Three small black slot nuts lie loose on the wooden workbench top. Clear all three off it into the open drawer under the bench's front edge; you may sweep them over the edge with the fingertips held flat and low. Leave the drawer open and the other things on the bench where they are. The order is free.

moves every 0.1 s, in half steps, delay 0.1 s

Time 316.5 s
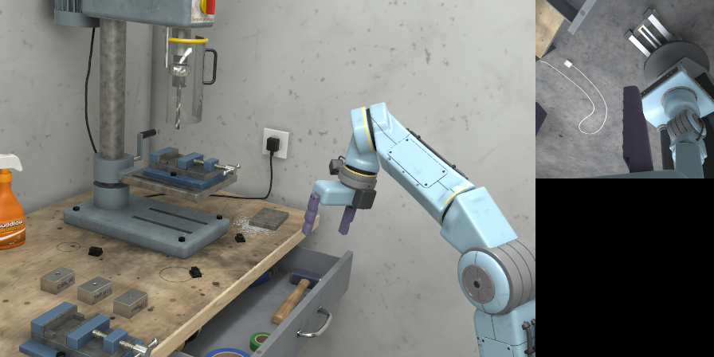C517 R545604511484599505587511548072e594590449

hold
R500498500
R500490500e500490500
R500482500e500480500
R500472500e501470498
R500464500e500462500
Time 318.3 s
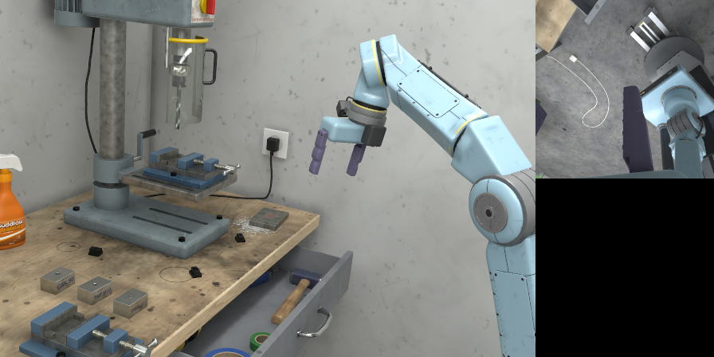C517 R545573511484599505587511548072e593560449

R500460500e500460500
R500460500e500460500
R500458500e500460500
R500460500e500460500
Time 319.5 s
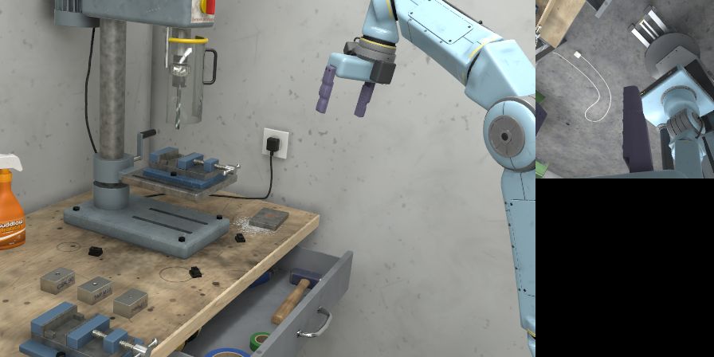C517 R545548511484599505587511548072e593536449

R500464500e501458498
R500474500e506456494
R500482500e505470496
Re503488499
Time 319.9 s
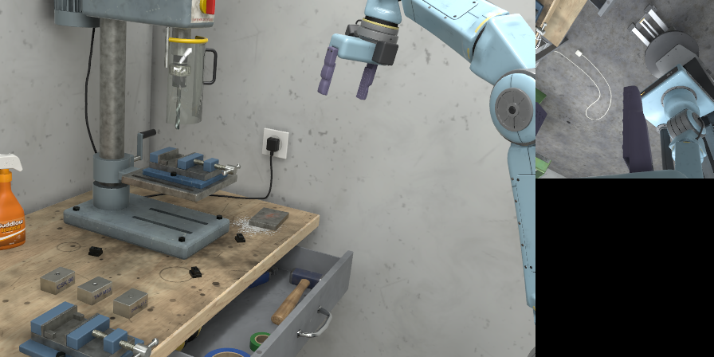C517 R545540511484599505587511548072e594527449

hold
hold
hold
hold
B502500498
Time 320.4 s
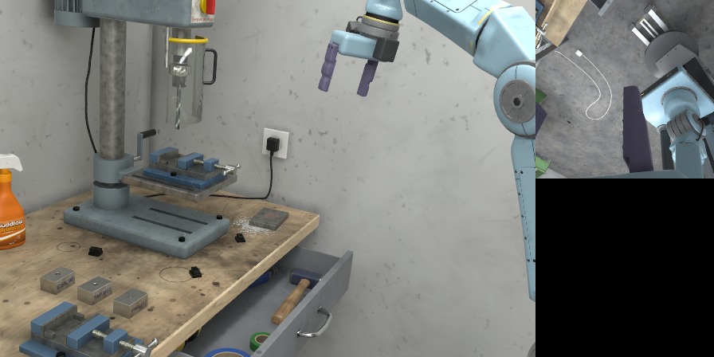C517 R545539511484599505587511548072e594525449

B510500488
B523500472
B536500457
B547502445
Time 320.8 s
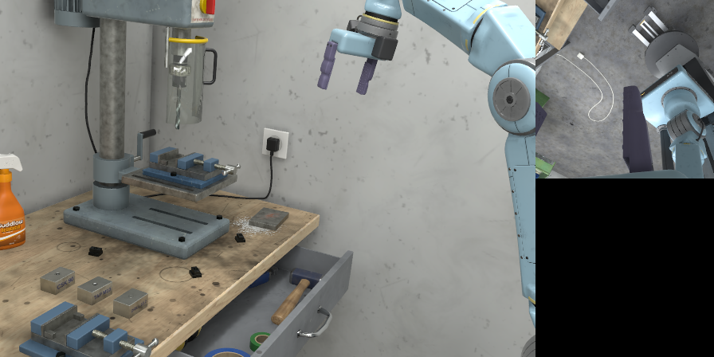C517 R545539516484599505589512545072e591525452

B554505435
B558507430
B558509430
B553512435
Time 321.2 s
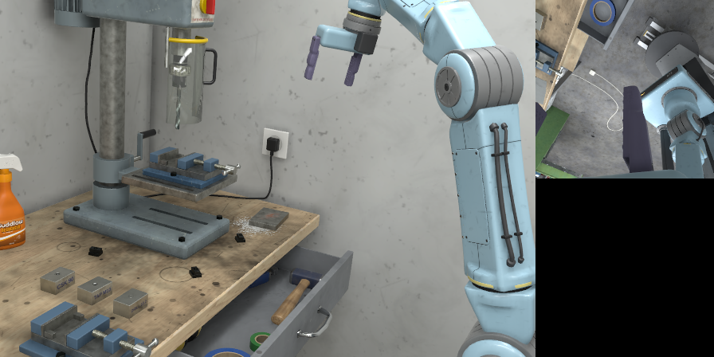C517 R542539540486599508595511528072e576525468

B546514442
B535512454
B524509469
B510504485
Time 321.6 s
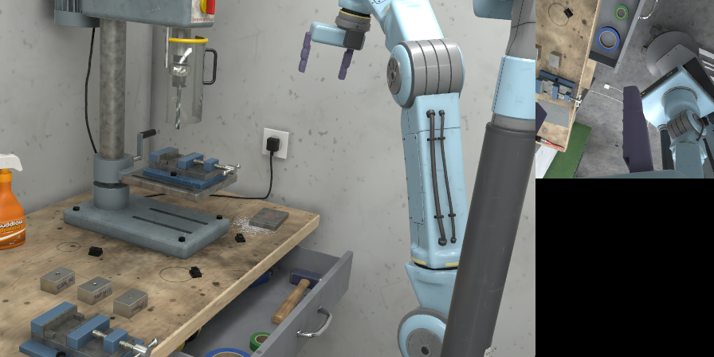C517 R542540561488599510599511509072e562525484

hold
hold
hold
hold
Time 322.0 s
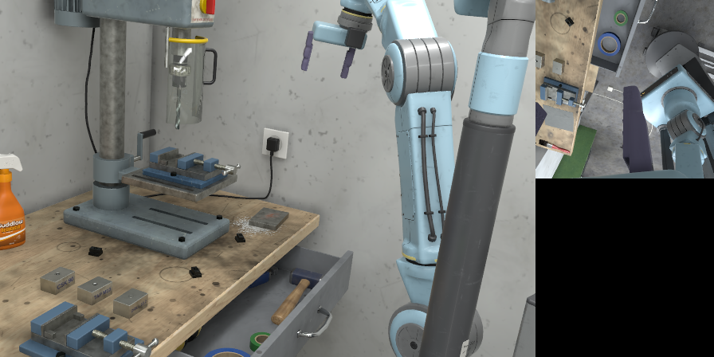C517 R543539562488599511599512508072e562525485

hold
hold
hold
R496514506502500500460
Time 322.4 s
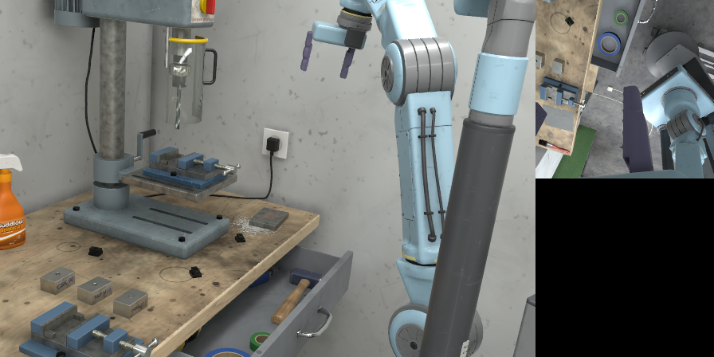C517 R543539562488599511599511508072e562525485

R489532513506498500460
R480558525510496501460
R474580536514496503500
R467596544518494503500
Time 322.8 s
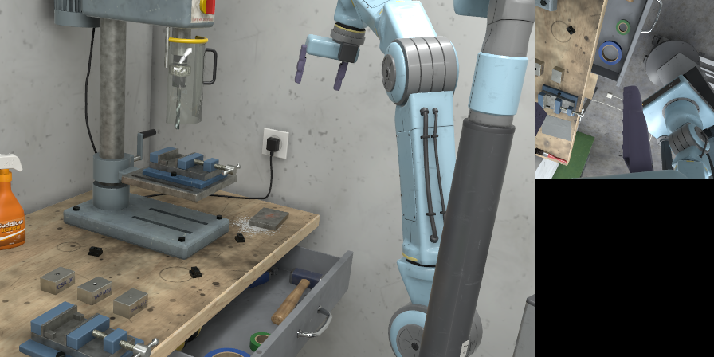C517 R540549566487598515599511510072e562525483

R465602546520494501500
R465604546520494501460
R465602546518494503460
R467602546518494503470
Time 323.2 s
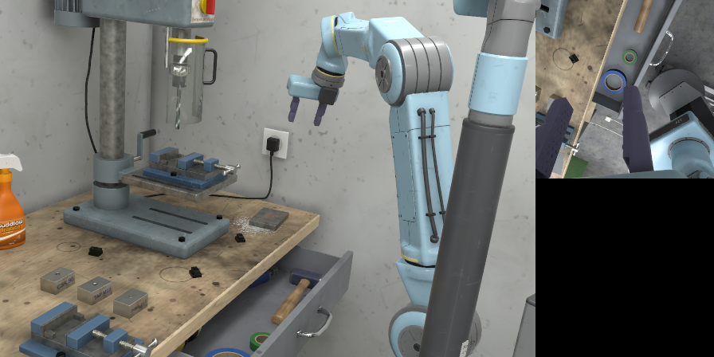C517 R532571576485595528598511516040e559525482

R467602546520494501500
R465604546520494499500
R465602546520494499500
R467604546520496501500
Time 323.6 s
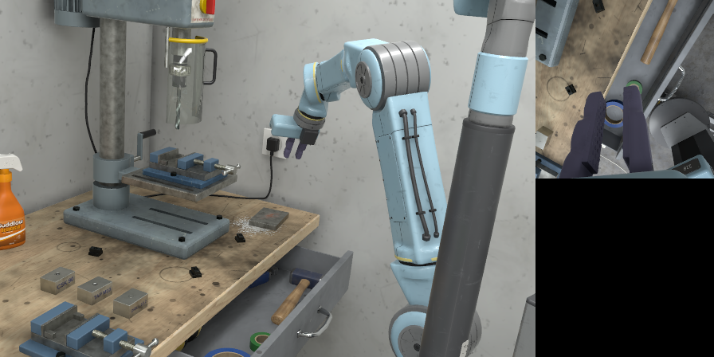C517 R524595587483590541597508523017e550529490

R467604546518496501500e443534540
R469602546518494499500e441540544
R467606546520494497500
R469606546520496499500
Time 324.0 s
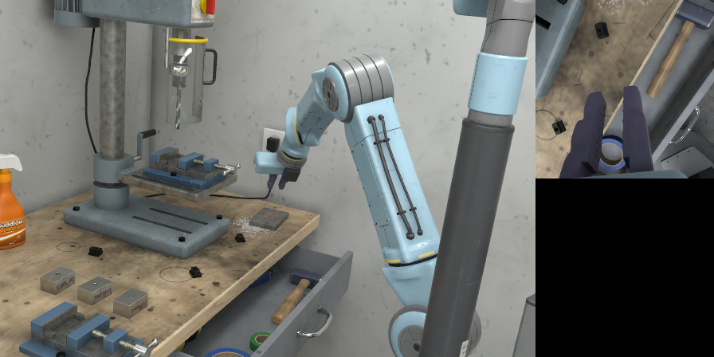C517 R516618597481583552596505527017e539537500

R469606546518496499500
R469600544518496499500
R469590540514496499500
R478568531508496499500
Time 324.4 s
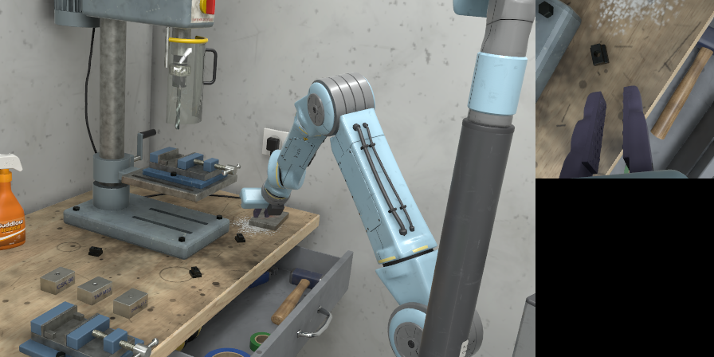C517 R510637605481577561596501529017e537545511

R485544519504498500500
R493520508
hold
hold
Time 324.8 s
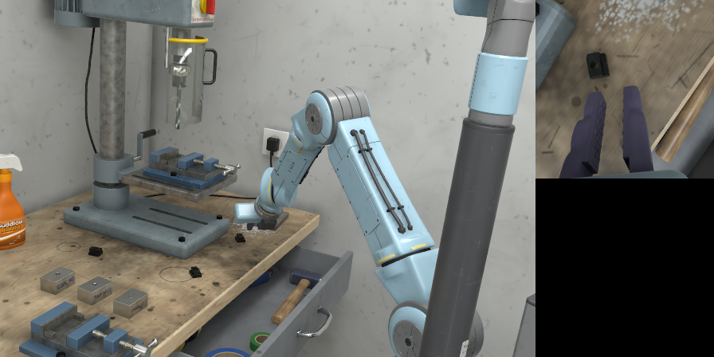C517 R507645609480575563595500530017e537552520

hold
R493502512
R482506525
R467512540
R459514549
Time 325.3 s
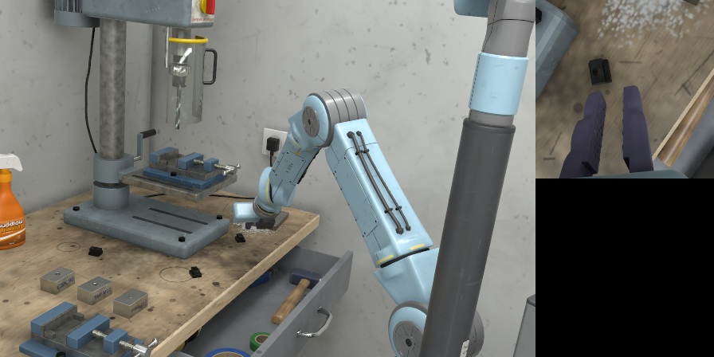C517 R506645612480575563595500530017e535554521

R461520550502502500500
R469528542
R482538531
R493540516
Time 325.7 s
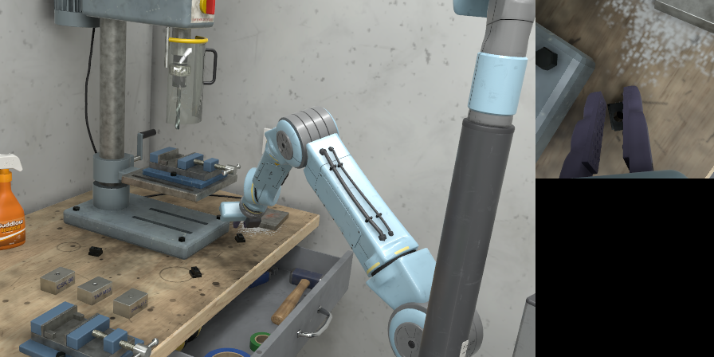C517 R497651622481575563596500529017e524568526

R502526494500494500500
R506510474498484500500
R508500468498472500500
R504500472496462500500
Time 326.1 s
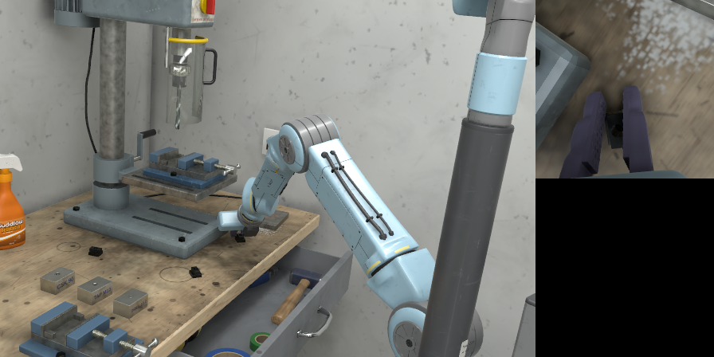C517 R497656621478575562594500534017e529567529

R504502474494454498500
R508500470494448498500e598492537
R518498463494446498500e594494528
R533498456494444496500
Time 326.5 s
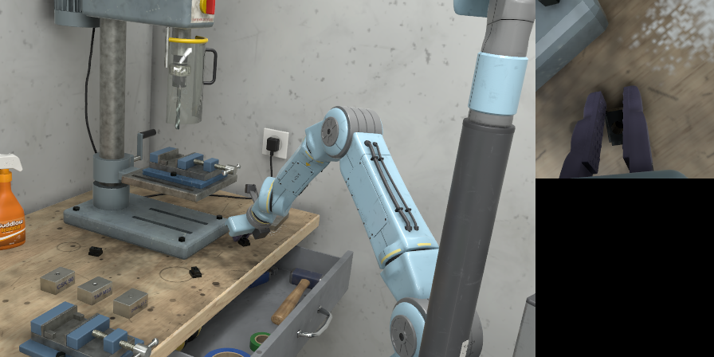C517 R499655614459578547575500566017e555562538

R545500453494448494500
R549500457494456496500
R546500465494468496500
R546502471496480496500
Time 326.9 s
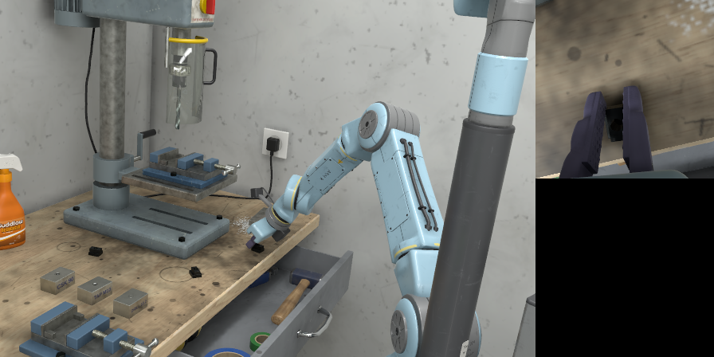C517 R507655606449580530550499586017e568561540

R542498475498486498500
R540492477498488498500
R522484467498484498500
R495476450500476500500
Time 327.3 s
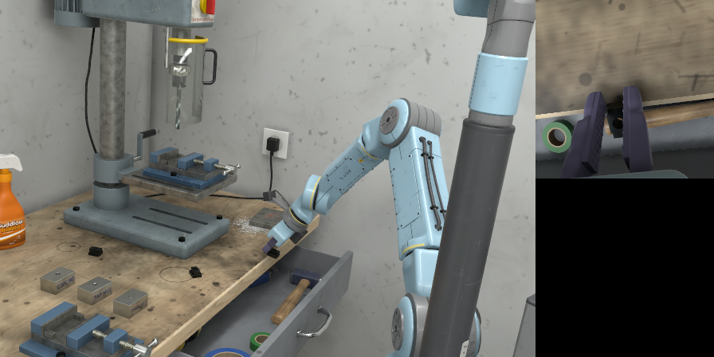C517 R516654600447582522539500592017e576558538

R466470434500468500500
R441466420498462500500
R417470414498458500500
R409480420500460498500e457490489
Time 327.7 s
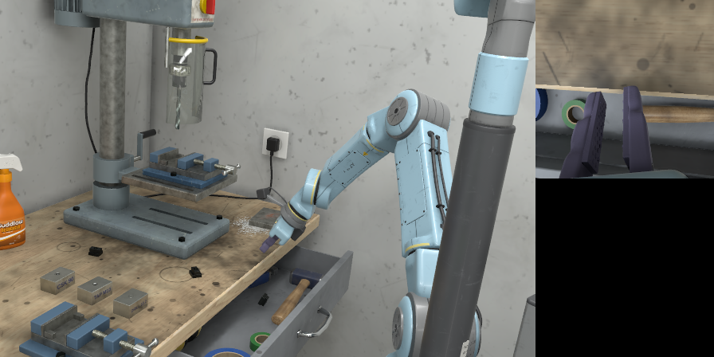C517 R508647584444582507513500599017e575552533

R401488427500462498500
R398492435500464500500
R411496448498468500500
R440498466498478500500
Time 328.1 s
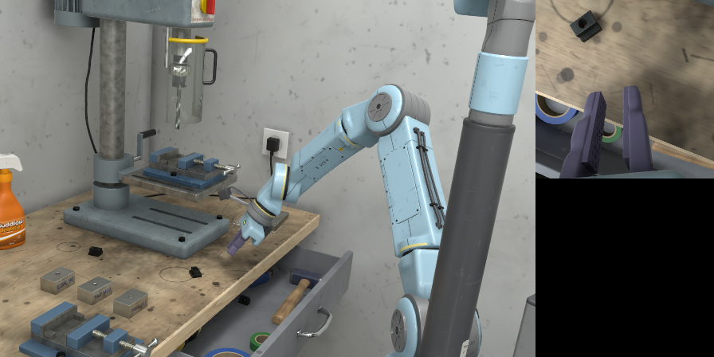C517 R489645570444583493488500599017e565552532

R469500480500488500500
hold
R498500498500498500500
hold
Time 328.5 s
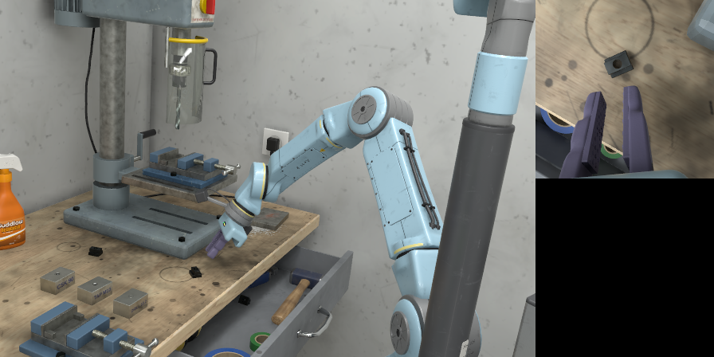C517 R481645565446583487477500597017e559553532

hold
R490502497
R478506495
R460512491
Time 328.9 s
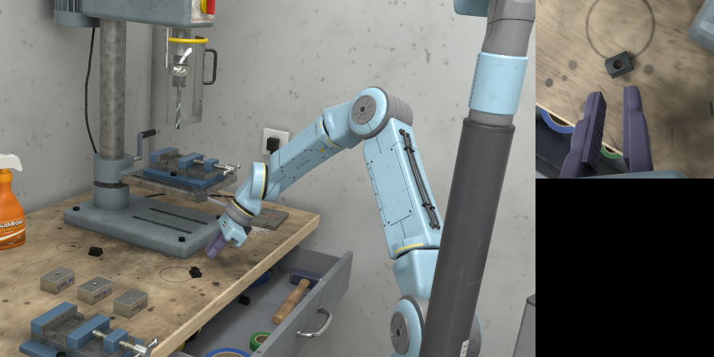C517 R479645565446583487477500597017e558554532

R449516489
R447526488
R455534489502502500500
R470538492
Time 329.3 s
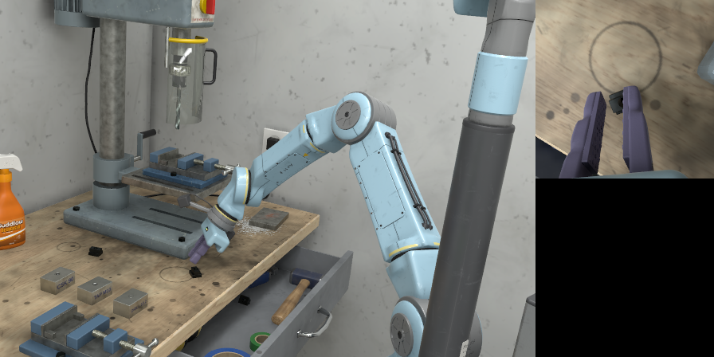C517 R470649563446583487476500597017e551557533

R486536495500498500500
R516524503500490500500
R544508509500482500500e539512523
R563500516500470500500
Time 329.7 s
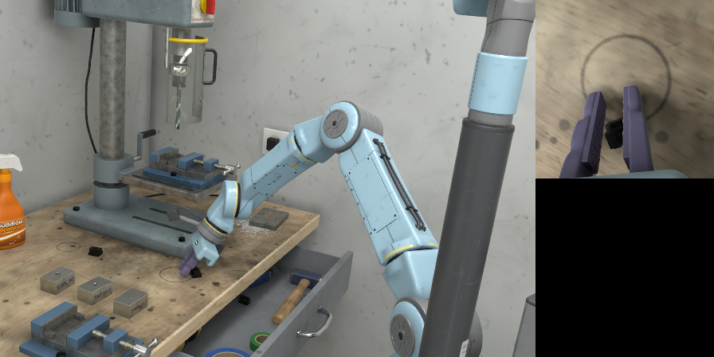C517 R467656562446583486474500597017e548562536

R571502523500464500500
R574500531500472498500
R576500537
R572500539500502500500
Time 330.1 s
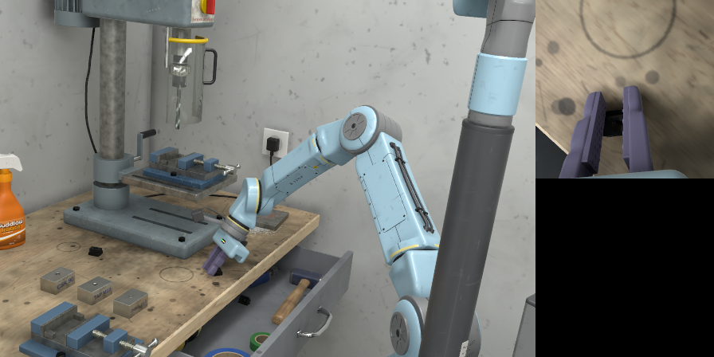C517 R482656567451583475454500589017e559564541

R566500538500514500500
R558500534500524500500
R548500527500530500500
R543502521500522500500
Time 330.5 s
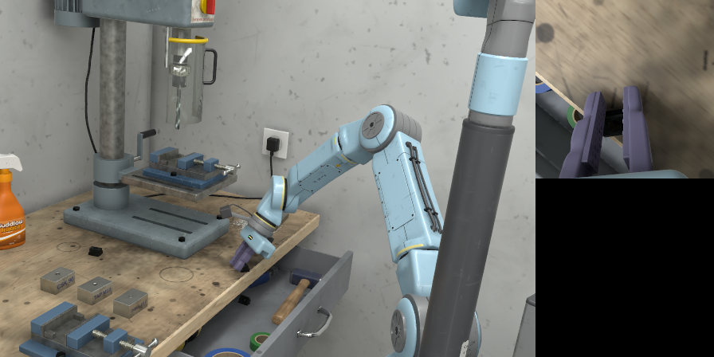C517 R497656575449583479462500592017e568563541

R541500515500514500500e534494498
R537490512500510500500
R528476508500508500500
R498458498500510502500
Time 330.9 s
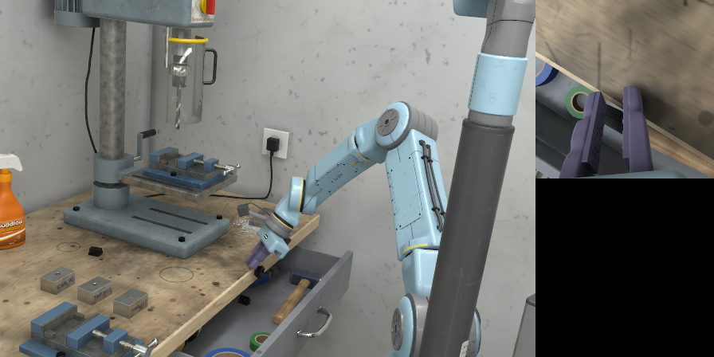C517 R506654579446583486475500597017e576559539

R467444490500514504500
R441426482500516504500
R425416477500520502500
R413416476500522502500
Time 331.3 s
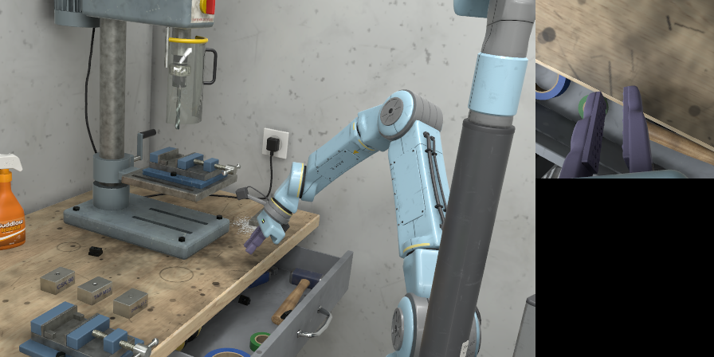C517 R500643577444582491483500599017e573553533

R407428476502520504500
R399448477502520504500e444480466
R389462479500522504500e434492474
R383482482500522506500e421504477
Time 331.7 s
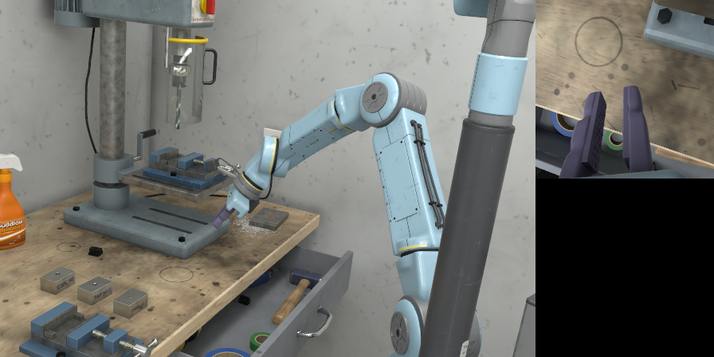C517 R480628571441581501499499600017e561545523

R381496486502522506500e411516480
R384514494502522504500e407530486
R386528502500520504500
R387546515500520504500
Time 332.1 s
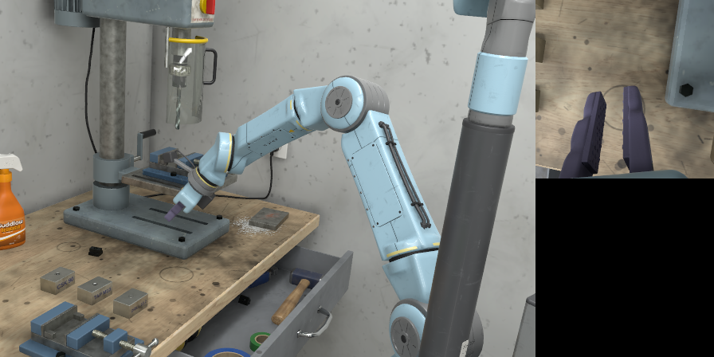C517 R452627569439578512518499598017e537551519

R396558523502522504500
R406566530502522504500
R416566531502518504500
R438552526502514502500
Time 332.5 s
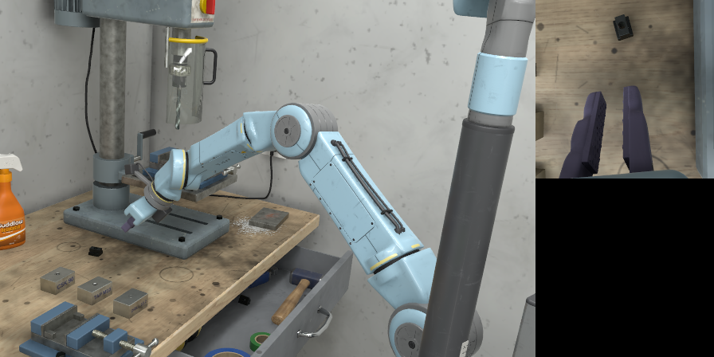C517 R429639573439577521533500594017e516567518

R463534518
R485516509500504500500
hold
hold
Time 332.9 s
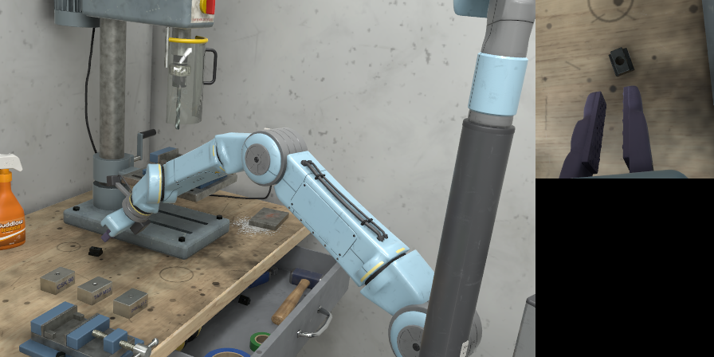C517 R422645576440576524538500592017e511573517

hold
hold
hold
R488502505
R473506512502500502500
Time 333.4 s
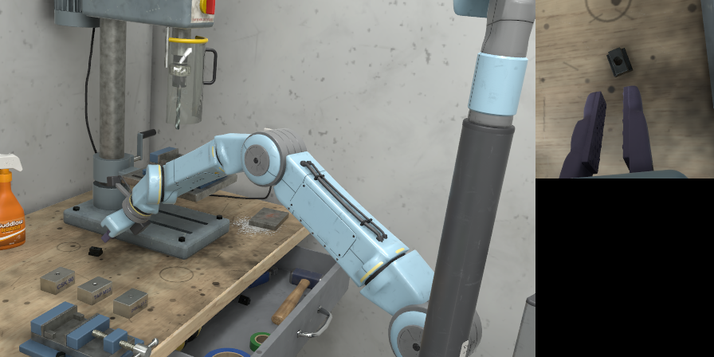C517 R421645577440576524538500592017e510574518

R455512519
R444514526502500502500
R440522524
R448528523
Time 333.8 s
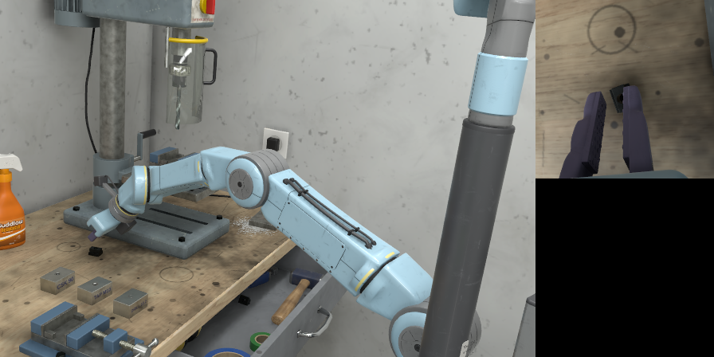C517 R412647581439575525538500592017e504584518

R463536516500498502500
R481540509
R508526499
R531508488
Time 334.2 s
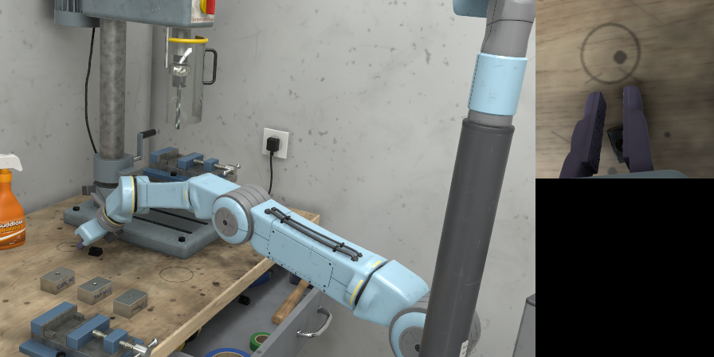C517 R405655584439575524537500593017e499603520

R549496481
R564500474500500498500
R572502471498498496500
R576500469498496496500
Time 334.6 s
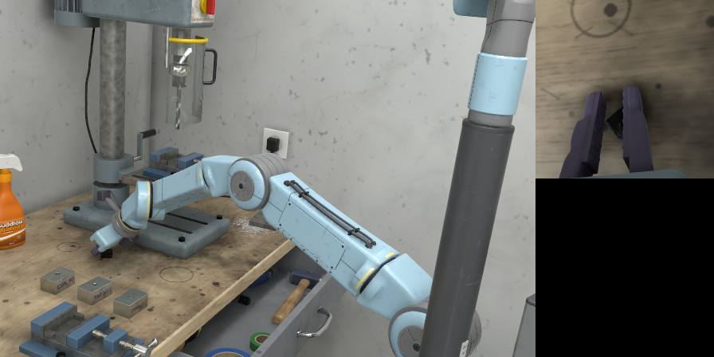C517 R419655578439575524537500593017e508582521

R580502469498498496500
R580500467498498496500
R580500467498494496500
R580502471498486496500
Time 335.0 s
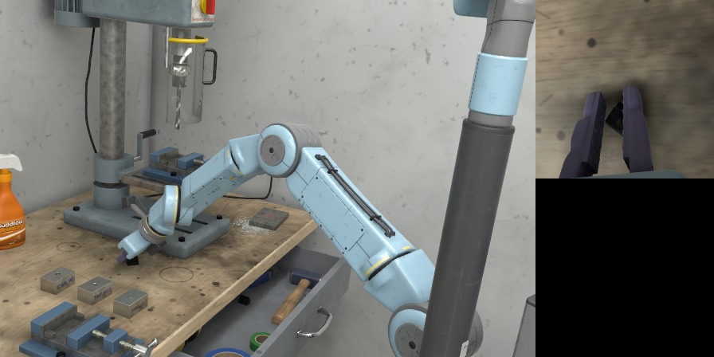C517 R434655572440577523535500594017e518571523

R580504471498476496500e587474546
R580502473498460496500
R580500479498448496500
R577500487498444498500
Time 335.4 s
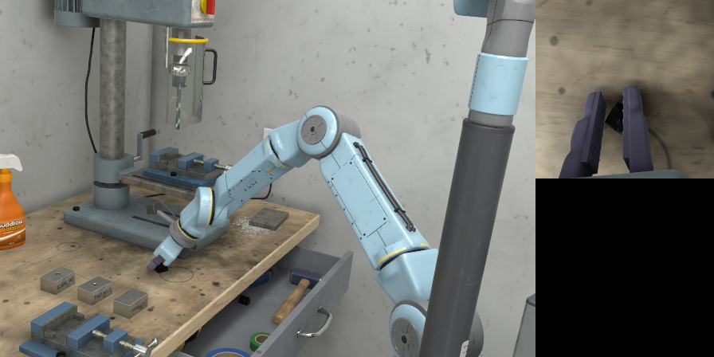C517 R451655566439579509513499599017e536564531

R579500493498444498500
R578502503500444496500
R577502511500446496500
R577502521500448496500
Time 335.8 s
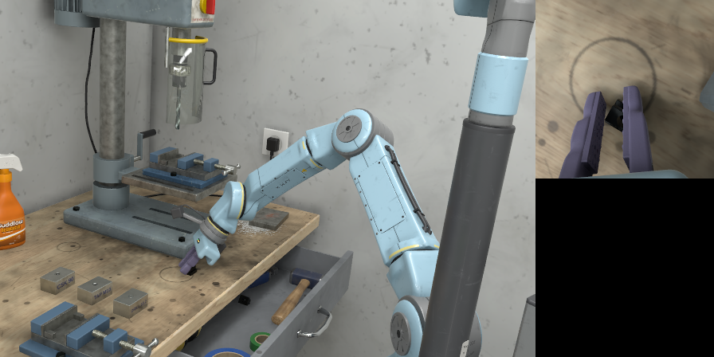C517 R470655565443580481467499594017e557568543

R578502531500450498500e548532531
R576502537500450498500e542538531
R573504545500464498500
R569504553500498498500
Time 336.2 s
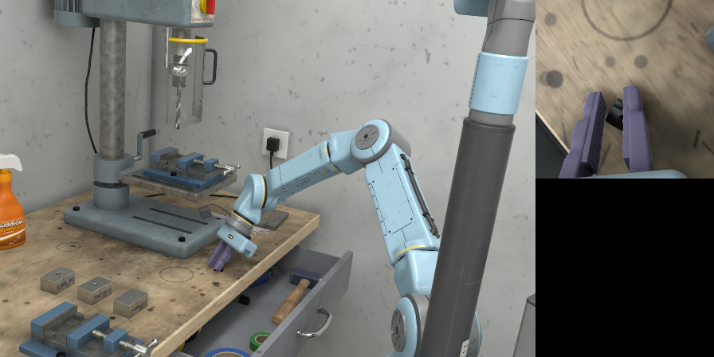C517 R486656572454581465438499578017e567574548

R566502557500528498500
R565500552500542498500
R559500544500544498500
R554502534500538498500
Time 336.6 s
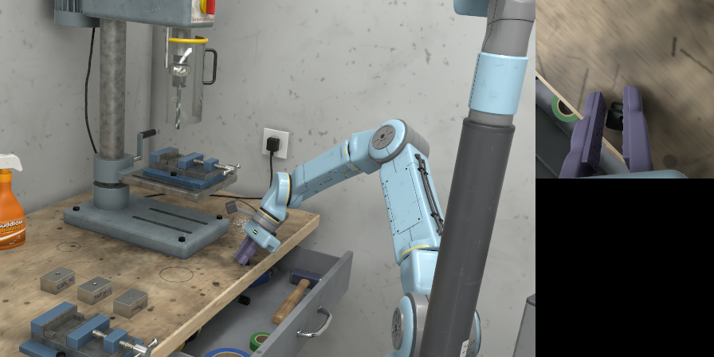C517 R500656583447582478460499592017e576570547

R547500523500528500500e539488493
R541498517e534496496
R541494515e528496496
R537490512e524494496
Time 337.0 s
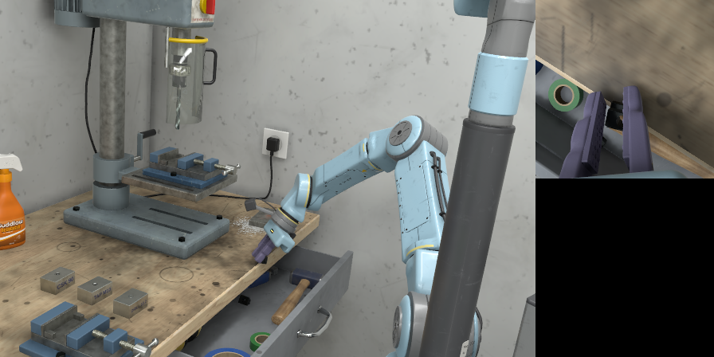C517 R509655587445582484472499596017e582569546

R530490508e520494495
R516494505e510498497
Re502500500
hold
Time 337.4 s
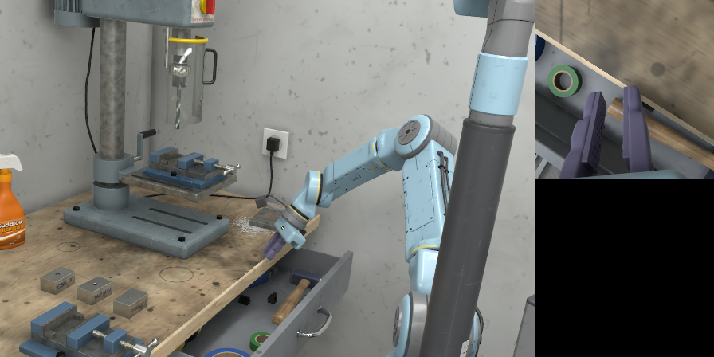C517 R514654589445582484472499596017e586568545

hold
hold
hold
hold
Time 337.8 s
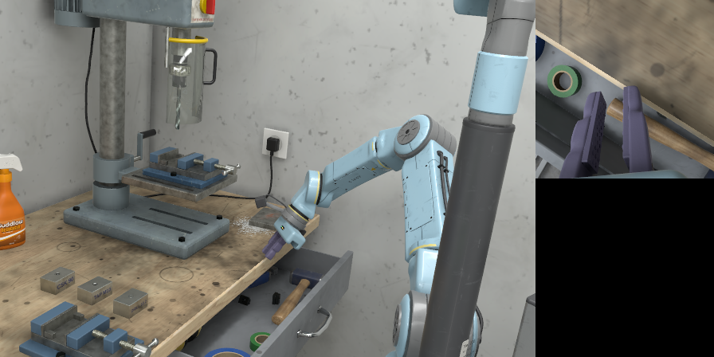C517 R514654589445582484472499596017e586568545

hold
hold
hold
R502498498500500500540
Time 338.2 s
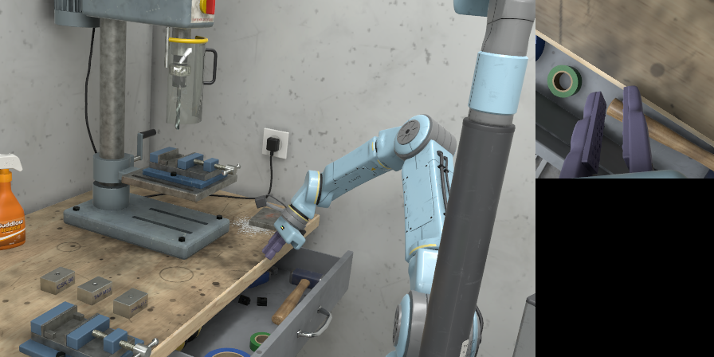C517 R514654589445582484472499596017e586568545

R510488495500500500540
R521472491500500500540
R537450482500500500540
R554430473500500500527
